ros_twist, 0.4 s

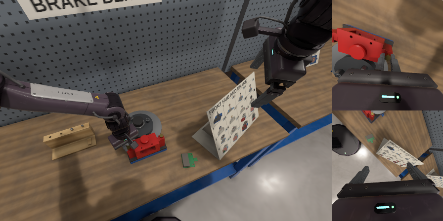R 444 -235 522, 29 0 -96, 94 -19 28, 110. L 457 174 130, 0 0 -100, -61 79 0, 16. Base. Head 0 50. Camera 133 0 788, 64 0 -77, 0 -100 0

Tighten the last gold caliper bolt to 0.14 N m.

right_twist: {linear: {x: 0.000, y: -0.001, z: 0.000}, angular: {x: 0.00, y: 0.00, z: 0.00}}
right_gripper: {position: 0.110}
left_twist: {linear: {x: 0.002, y: 0.000, z: -0.001}, angular: {x: 0.00, y: 0.00, z: 0.09}}
left_gripper: {position: 0.031}
cmd_vel: {linear: {x: 0.000, y: 0.000}, angular: {z: 0.000}}
head: {pan: 0.00, tilt: 0.00}
